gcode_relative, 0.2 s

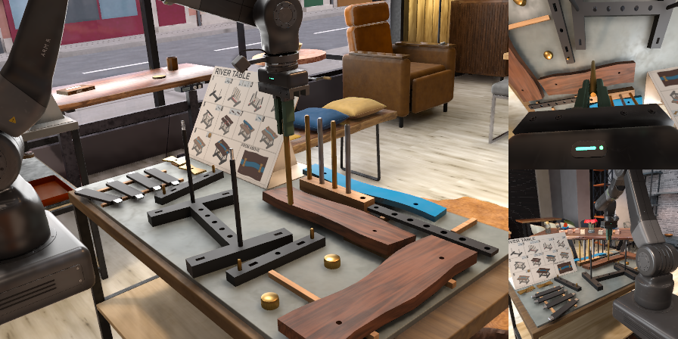R 571 -228 241, 1 0 -100, 10 100 0, 11. Base. Camera -71 -1003 532, 55 76 -35, 79 -60 -8

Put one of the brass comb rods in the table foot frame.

G91 G1 X-45.9 Y10.9 Z-1.4 A-0.1 B0.5 C-1.8 S0.1
